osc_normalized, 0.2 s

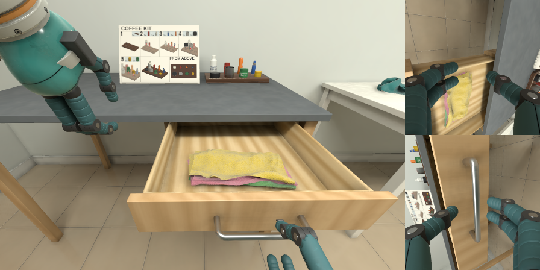R 313 -121 790, 90 2 -43, -43 0 -90, 42, tips 0 -30 146, 12 29 147, -12 29 147. L 455 165 955, 59 1 -81, 81 1 59, 41, tips 0 29 145, 12 -29 147, -12 -28 147. Base. Head 0 32. Camera 198 0 1061, 85 0 -52, 0 -100 0

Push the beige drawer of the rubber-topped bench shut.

[0.046, 0.000, -0.047, 0.000, 0.000, 0.000, 0.39, 0.000, 0.015, -0.003, 0.000, -0.012, -0.003, 0.000, -0.012, -0.003, 0.000, 0.000, 0.000, 0.000, 0.000, 0.000, 0.35, 0.000, 0.000, 0.000, 0.000, 0.000, 0.000, 0.000, 0.000, 0.000, 0.000, 0.000, 0.000, 0.000, 0.000]
